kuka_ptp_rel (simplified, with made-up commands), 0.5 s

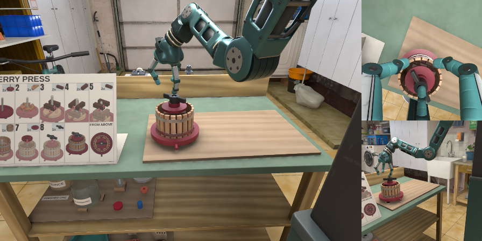R joints -14 19 93 33 -78 116, 550 169 215, 28 2 -96, -23 -97 -9, 64, tips 0 -35 151, 29 17 151, -46 26 153. Torso joints 838. Base. Camera -198 272 458, 86 -17 -47, -20 -98 0

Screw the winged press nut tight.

PTP_REL {A1 2.46, A2 4.11, A3 -5.90, A4 6.84, A5 -15.91, A6 -11.88}
GRIP(55.7)
SET_thumb({thumb_x 0.0, thumb_y -2.5, thumb_z 2.1})
SET_index({index_x 5.2, index_y 3.1, index_z 3.5})
SET_middle({middle_x 9.7, middle_y -5.9, middle_z -0.6})
